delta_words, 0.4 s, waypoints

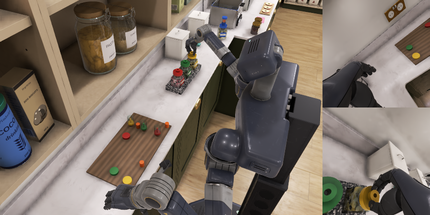R 202 899 1501, 17 98 12, -58 0 81, 21, tips 14 29 124, 23 65 125, 7 65 125, -10 43 56, -22 41 51. L -102 787 387, 0 100 0, 90 0 -44, 96, tips 15 12 123, 21 -106 124, 4 -106 125, -13 -107 122, -28 -104 102. Base. Camera 1047, 0 68 73, 100 0 0

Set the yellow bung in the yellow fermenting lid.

R right 4 down 3 away 3 tipnear 6 tipleft 9 close 15t502511498i499496499m500495498r500500500l501499501 L right 0 tipaway 0
